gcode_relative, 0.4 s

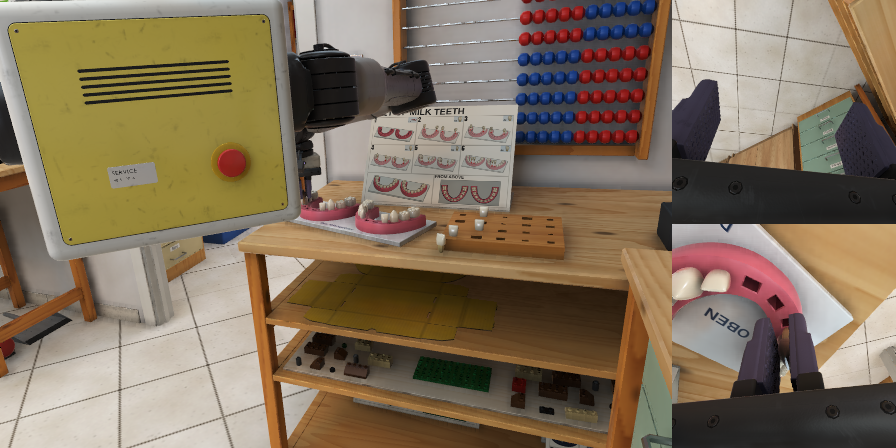R 537 -335 861, 0 0 -100, 15 99 0, 12. L 449 15 1140, 0 0 -100, 0 -100 0, 94. Base. Camera -673 18 1196, 89 -32 -32, -36 -93 -6

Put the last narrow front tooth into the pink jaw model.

T1 G91 G1 X-1.0 Y-1.1 Z-14.9 A0.0 B0.0 C0.0 S7.0
